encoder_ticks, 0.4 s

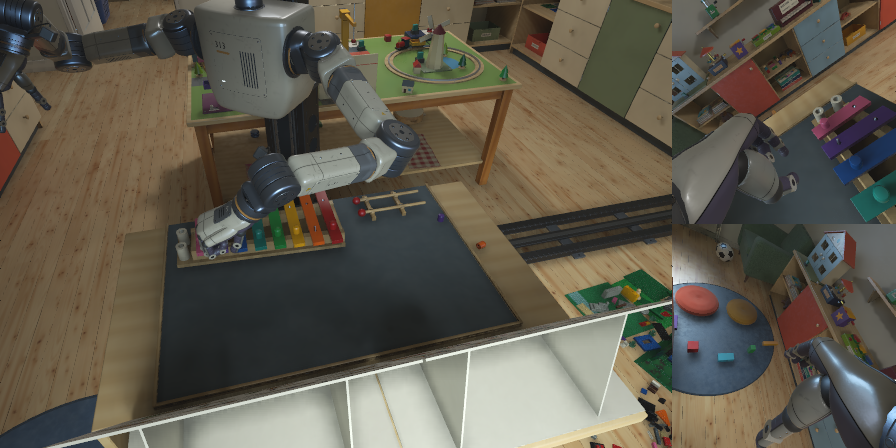R joints 69 62 -38 113 -113 96 -142, 536 -322 251, 0 0 -100, 100 0 0, 96, tips 15 -12 123, 21 106 124, 4 106 125, -13 107 122, -28 104 102. L joints 63 53 -51 84 100 -73 -31, 592 258 119, -9 -14 -99, -56 83 -7, 13, tips 15 -27 124, 15 -67 126, 6 -44 74, -10 -41 66, -21 -39 59. Torso joints 597. Base. Camera 1042 723 720, -68 -32 -66, -43 90 0
2828,2749,1610,3330,757,3139,432,96,15,-12,123,21,106,124,4,106,125,-13,107,122,-28,104,102,2765,2649,1465,3003,3189,1214,1699,13,15,-27,124,15,-67,126,6,-44,74,-10,-41,66,-21,-39,59,597,0,0,2048

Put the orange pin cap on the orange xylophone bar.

2828,2748,1609,3329,756,3140,432,96,15,-12,123,21,106,124,4,106,125,-13,107,122,-28,104,102,2765,2649,1465,3002,3190,1214,1698,13,15,-27,124,15,-67,126,6,-44,74,-10,-41,65,-21,-39,59,597,13,-15,2157
